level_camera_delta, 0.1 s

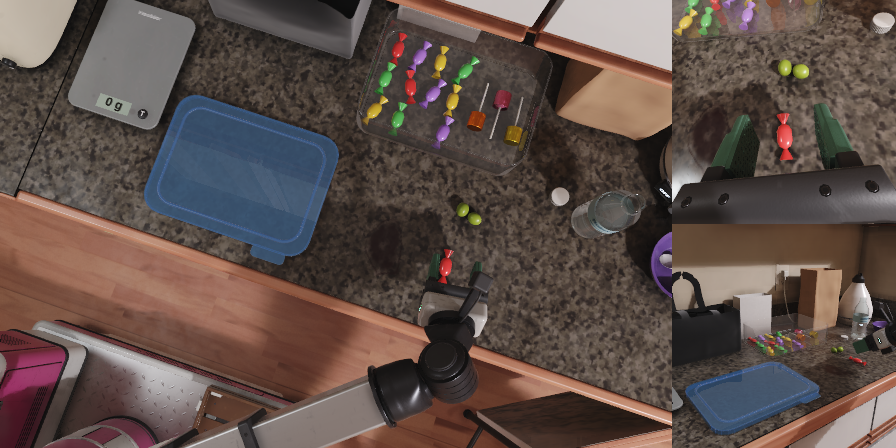R 189 976 74, 18 55 81, 98 -3 -20, 56. Camera 1043, 0 99 15, 100 0 0

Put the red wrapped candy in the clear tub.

R496516497498500503500
